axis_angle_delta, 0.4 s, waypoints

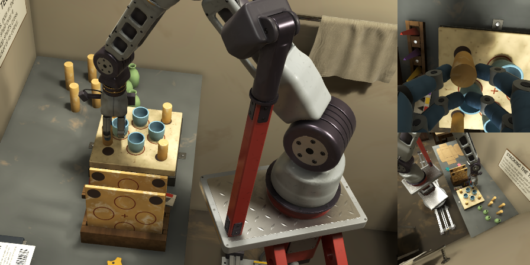R 589 375 906, 1 0 -100, 97 -23 1, 23, tips 19 -19 146, 18 20 147, -18 8 143, -18 -8 143. Base. Camera -536 567 2054, 66 -26 -70, -27 -96 9

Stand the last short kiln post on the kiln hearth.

position: -0.2 0.2 -2.2; rotation: 0.69 0.03 -0.72 0.2; gripper: 0.9; thumb: 0.0 0.4 -0.1; index: 0.0 -0.5 -0.1; middle: 0.0 0.7 0.3; ring: 0.0 -0.7 0.4
base: 0.0 0.0 0.0
